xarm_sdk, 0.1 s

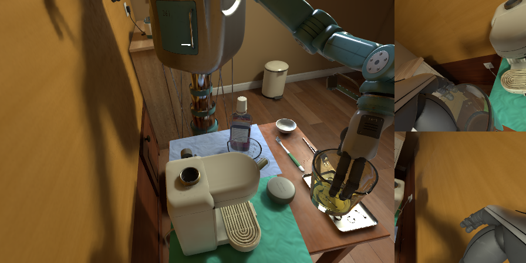R 342 57 569, 0 0 -100, 100 0 0, 96, tips 15 -12 123, 21 106 124, 4 106 125. L 397 665 245, -1 -3 -100, -99 -11 2, 96, tips 14 13 122, 22 -114 119, 3 -110 124. Camera 790 607 632, -58 -49 -65, -58 81 -9
right.set_servo_cartesian([342.3, 56.8, 569.5, -180.0, 0.0, 90.0])
right.set_gripper_position(850)
right.move_thumb(15.0, -12.0, 123.1)
right.move_index(21.2, 105.6, 124.3)
right.move_middle(4.0, 106.3, 125.3)
left.set_servo_cartesian([396.9, 664.6, 244.9, 179.1, -1.8, -83.7])
left.set_gripper_position(850)
left.move_thumb(13.9, 12.9, 122.1)
left.move_index(22.2, -114.2, 119.4)
left.move_middle(2.9, -110.3, 124.0)

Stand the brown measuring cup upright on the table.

right.set_servo_cartesian([342.2, 56.1, 569.6, -180.0, 0.0, 90.0])
left.set_servo_cartesian([394.6, 664.5, 192.9, 178.5, -2.7, -83.7])
left.set_gripper_position(840)
left.move_thumb(15.8, -39.1, 124.3)
left.move_index(20.4, -79.3, 127.3)
left.move_middle(3.9, -87.3, 126.0)
